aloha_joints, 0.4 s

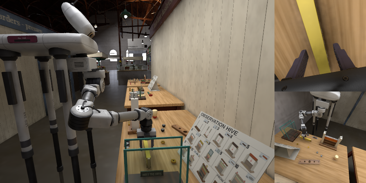R joints 94 78 -111 127 -112 81 -52, 553 -160 57, 1 0 -100, 100 -1 1, 55. Torso joints 674. Base. Camera 466 -934 560, 5 98 -19, 100 -6 -3
[1.634, 1.357, -1.929, 2.221, -1.963, 1.420, -0.903, 0.50, 0.674, 0.000, 0.000, 0.000]

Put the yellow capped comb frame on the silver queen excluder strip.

[1.630, 1.358, -1.929, 2.218, -1.958, 1.424, -0.903, 0.14, 0.674, 0.000, 0.000, 0.000]
